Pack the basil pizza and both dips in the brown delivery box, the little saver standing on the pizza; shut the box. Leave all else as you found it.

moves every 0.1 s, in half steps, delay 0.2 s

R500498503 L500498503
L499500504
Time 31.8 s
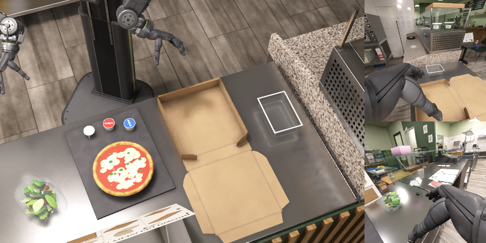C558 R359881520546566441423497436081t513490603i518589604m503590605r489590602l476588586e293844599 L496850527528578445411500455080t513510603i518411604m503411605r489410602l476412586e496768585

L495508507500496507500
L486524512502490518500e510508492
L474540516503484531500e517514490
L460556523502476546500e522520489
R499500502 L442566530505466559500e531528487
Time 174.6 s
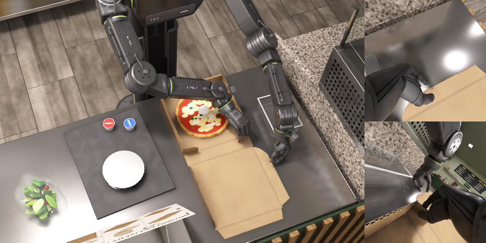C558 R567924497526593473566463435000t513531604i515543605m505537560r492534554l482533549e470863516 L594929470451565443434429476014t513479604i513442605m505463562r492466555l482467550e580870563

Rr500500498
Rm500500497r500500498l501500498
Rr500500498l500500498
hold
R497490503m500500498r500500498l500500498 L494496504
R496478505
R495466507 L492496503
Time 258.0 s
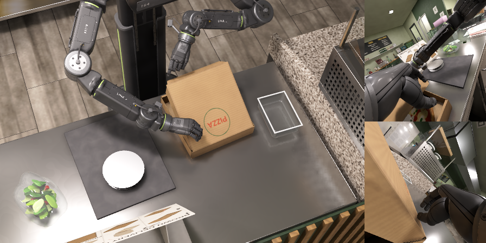C558 R520910488552585494584447490012t513527604i518552606m504552605r490552603l477554592e417860526 L497888544467592477516529594027t512488605i513434605m506463562r492466555l482467550e582878605

L532494442514500509500
L519534465496500500500
L504562497482500492500
Rt500497500 L492572523473500487500
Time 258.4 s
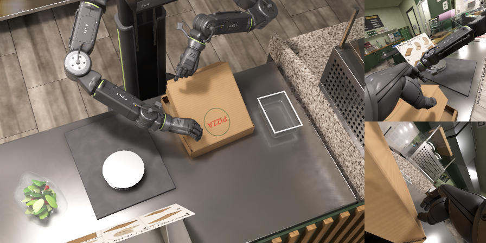C558 R520910488552585494584447490012t512527605i518552606m504552605r490552603l477554592e417860526 L503879531458591495514512598027t512488605i513434605m506463562r492466555l482467550e583868598

L484572539467500485500e496554547
L480568542469500486500
Rt501501500 L486546531478500490500
Rt501502500
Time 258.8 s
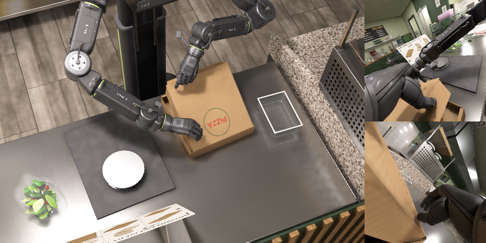C558 R520910488552585494584447490014t512525605i518552606m504552605r490552603l477554592e417860526 L503890531464592482515525596027t513488605i513434605m506463562r492466555l482467550e583876604

hold
hold
Lt499499499
hold
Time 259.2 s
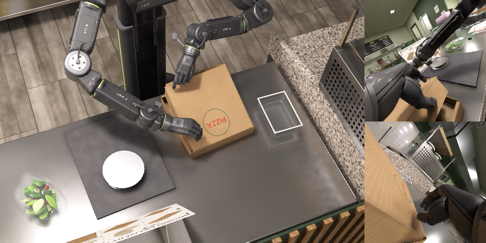C558 R520910488552585494584447490013t513526605i518552606m504552605r490552603l477554592e417860526 L502896535468591473516533593027t513489605i513434605m506463562r492466555l482467550e582881608

R505496498 L499500502
R528490478501500507500 L498506504496500498500
R553488452501498512500 L497514507493500497500t499499500
R567504428501498512500 L498520510491500496500
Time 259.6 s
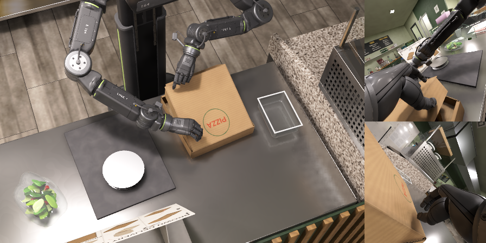C558 R521910488552585494584447490013t513527605i518552606m504552605r490552603l477554592e417860526 L501896535468591473516533593027t513488604i513434605m506463562r492466555l482467550e582881608

R563528417500500509500 L498522510491500496500
R542552438 L498522510491500496500
R522568468 L497522512491500496500t499499501
R503564499 L495520511491500496500
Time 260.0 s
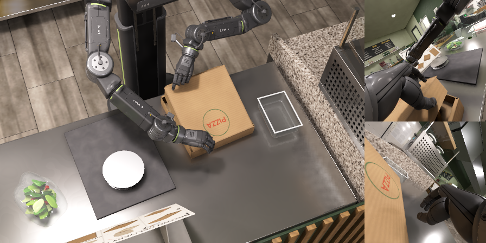C558 R531912475547588495588453491013t513527605i518552606m504552605r490552603l477554592e436859524 L501900536471590469517537591027t513488604i513434605m506463562r492466555l482467550e581884610

R493550514 L496522509491500496500
R491528515 L500524500
R493512510500500500500 L504526491
L508526484
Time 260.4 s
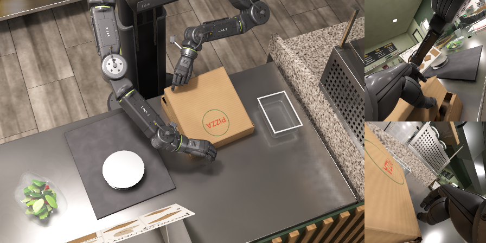C558 R533923474547588495588453491013t513527605i518552606m504552605r490552603l477554592e448866528 L501904537473589464518541589026t513488605i513434605m506463562r492466555l482467550e580887614

L508526482
L505518489t498498499
hold
hold
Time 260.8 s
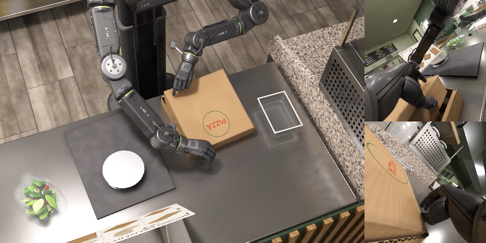C558 R532924474547588495588453491012t512527605i518552606m504552605r490552603l477554592e447867528 L502908534473589464518542589029t514490605i513434605m506463562r492466555l482467550e579888615

Rt501500500 Lt496496499
L503500499t496495499
hold
Lt496495500
Rt501499500 Lt495495500
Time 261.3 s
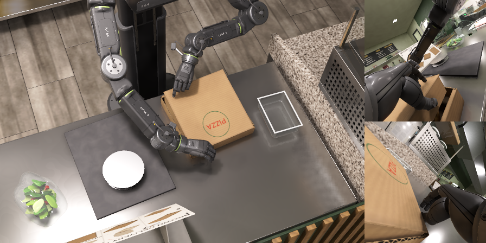C558 R532924474547588495588453491012t512528605i518552606m504552605r490552603l477554592e447867528 L502909534473589464518542589029t514490604i513434605m506463562r492466555l482467550e579889615

Lt495495500
Rt502498500
hold
Lt495495499
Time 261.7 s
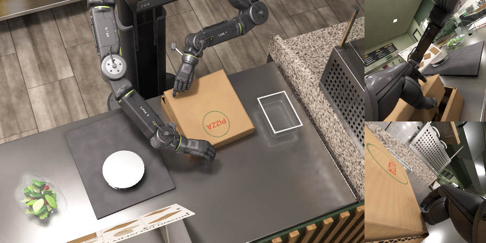C558 R532924474547588495588453491011t512528604i518552606m504552605r490552603l477554592e447867528 L502909534473589464518542589028t513489604i513434605m506463562r492466555l482467550e579889615

L500498500
L500502500
L500514500
Rt502497501 L499526502t496496500
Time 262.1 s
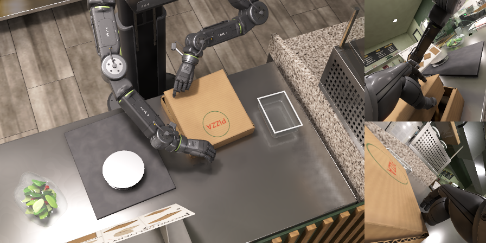C558 R532924474547588495588453491011t512528604i518552606m504552605r490552603l477554592e447867528 L502909534473589464518542589027t513488604i513434605m506463562r492466555l482467550e579889615

L497532505
L493528514e497508512
Rt503498500 L487516527
L487506536
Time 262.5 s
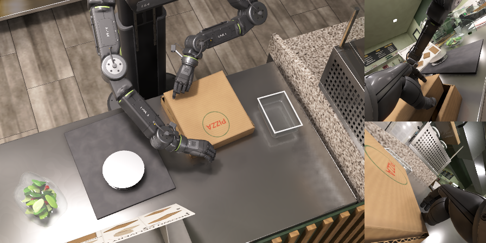C558 R532924474547588495588453491012t512527604i518552606m504552605r490552603l477554592e447867528 L502913534473589464518542589027t512488604i513434605m506463562r492466555l482467550e578890617

L496506538
L508512535t502502500
Rt500498501 L518518528t503503500
L521522521t503504500i500502500
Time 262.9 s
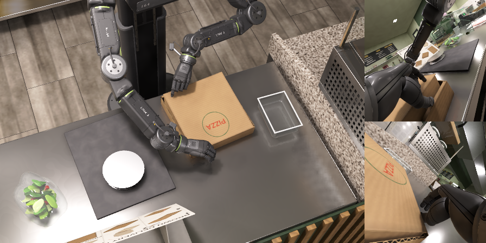C558 R532924474546588495588453491013t514527604i518552606m504552605r490552603l477554592e447867528 L500915539474589463518542589024t509484604i512432605m506463562r492466555l482467550e578892620

L516524514t502502500
Rt499500500 L511526510i500503500
Rt499501500 L506524505
L504522506
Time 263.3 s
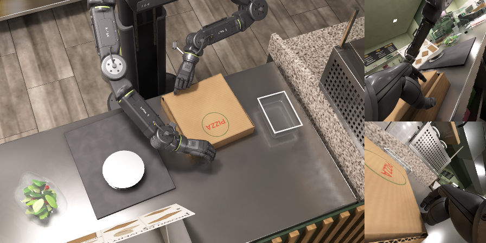C558 R532924474547588495588453491014t514525605i518552606m504552605r490552603l477554592e447867528 L503919543473589463518542589027t512488604i513432605m506463562r492466555l482467550e580892626

Rt499502500
hold
hold
R504470491m500501500r500501500l500501500 L506476507t500502500i500501500
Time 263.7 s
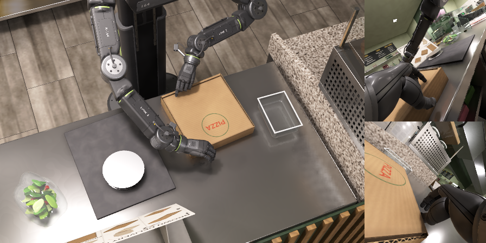C558 R532924474547588495588453491013t513526605i518552606m504552605r490552603l477554592e447867528 L504923544473589463518542589027t512488604i513433605m506463562r492466555l482467550e580893628

R508440484t500494500i500506500m500506500r500506500l500506500 L513450510t500504500i500498500
R501408489499502497500t500488500i500512500m500512500r500512500l500512500 L523430513497498501500i500496500e531468499
R487396505500506496500t500485500i500515500m500515500r500511500l500512500 L529430514494494504500i500496500e533468509
R456406523501516487500r500511500l501510500 L542438515489488508500
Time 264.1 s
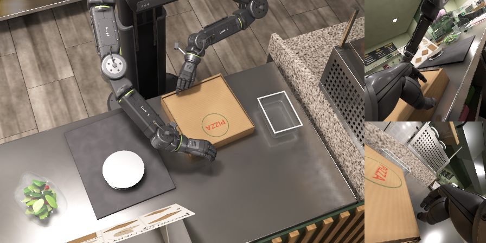C558 R533920472547588495588453491014t513526605i518553606m504553605r490554603l477555592e447865527 L505919545473589463518542589028t512489604i513434605m506463562r492466555l482467550e581891628

R429428538503524479500 L551450513486482511500
R413448543506530474500 L559460510483478512500
R408462545506532472500 L562466509481478513500
R409468543505534471500 L565470508481478513500
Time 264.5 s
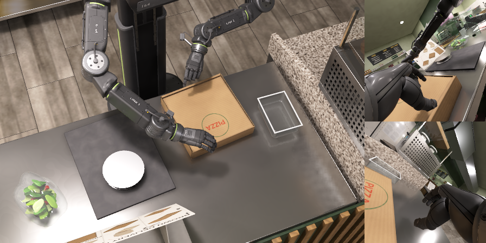C558 R527904474551585491584448483043t513512605i518567606m504568605r490567603l477569592e429856523 L513908547472586457511547588032t512491604i513430605m506463562r492466555l482467550e587886633

R409472543505534471500 L565474508482476514500
R409472543505534471500 L565474508482476514500
R409472543505534471500 L563472507480476515500
R410472542505534471500 L563472507480476515500e500492551
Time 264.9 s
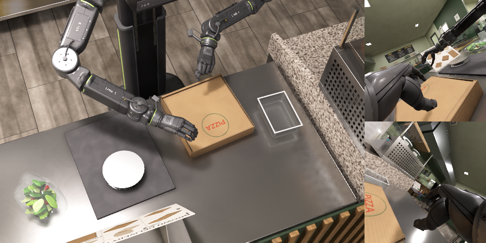C558 R512897482562576482568436465044t513511605i518568606m504568605r490568603l477569592e404861530 L524902547472578444495556582032t512491604i513430605m506463562r492466555l482467550e589885644

R410472542505534471500 L563472507481476513500
R411472540504534473500 L565472508481476513500
R414474537503532475500 L561474507483478512500
R439484527502524481500 L541482506487484509500
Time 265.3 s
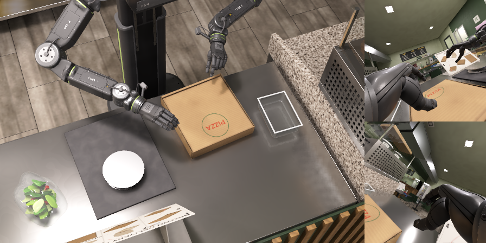C558 R496892489570565470548427451044t513511605i518568606m504568605r490568603l477569592e388872546 L535897548474569432478564574032t512491604i513430605m506463562r492466555l482467550e589883654

R467494513 L521492503
hold
hold
hold
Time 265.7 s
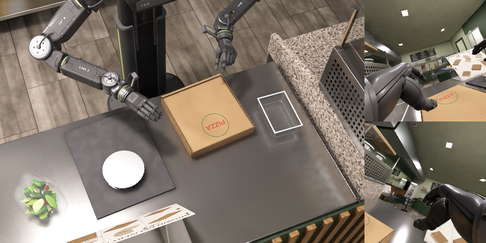C558 R485888494572558461531423444044t513511605i518568606m504568605r490568603l477569592e381879560 L543893549477562425467568566032t512491604i513430605m506463562r492466555l482467550e588882659

hold
hold
hold
hold
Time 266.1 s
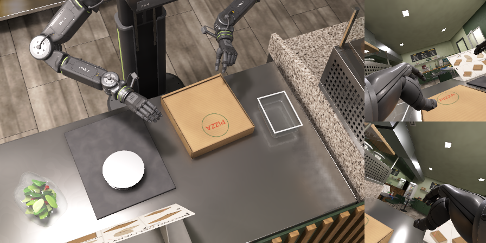C558 R485888494572557460530423444044t513511605i518568606m504568605r490568603l477569592e381880560 L544893548478561424467568565032t512491604i513430605m506463562r492466555l482467550e588882660

hold
R499500502
Re499496497
hold
hold
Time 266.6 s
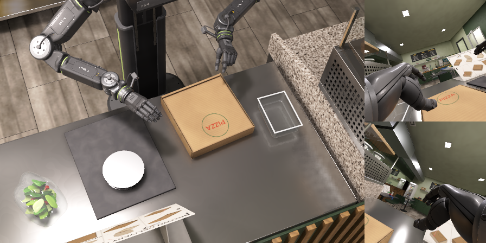C558 R485888494572557460530423444044t513511605i518568606m504568605r490568603l477569592e381880561 L544893548478561424467568565032t512491604i513430605m506463562r492466555l482467550e588882660

hold
hold
hold
hold
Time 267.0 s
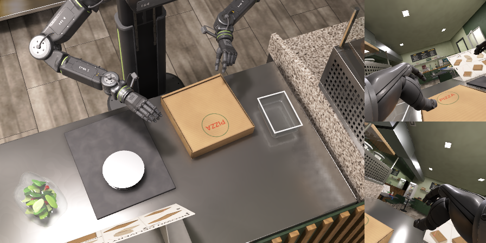C558 R485888494572557460530423444044t513511605i518568606m504568605r490568603l477569592e381879560 L544893549478561424467568565032t512491604i513430605m506463562r492466555l482467550e588882660

hold
hold
hold
hold
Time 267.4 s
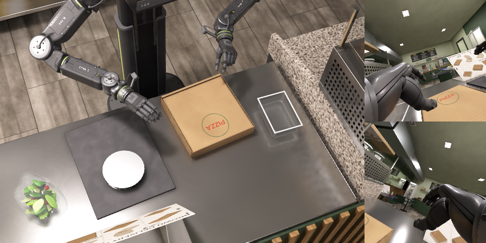C558 R485888494572557460530423444044t513511605i518568606m504568605r490568603l477569592e381879560 L544893549478561424467568565032t512491604i513430605m506463562r492466555l482467550e588882660

hold
hold
hold
hold
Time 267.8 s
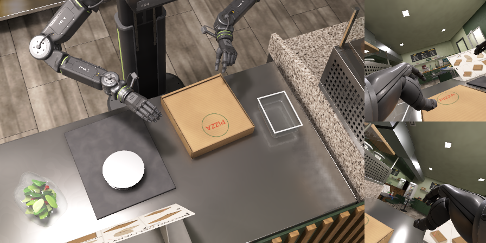C558 R485888494572557460530423444044t513511605i518568606m504568605r490568603l477569592e381879560 L544893549478561424467568565032t512491604i513430605m506463562r492466555l482467550e588882660

done
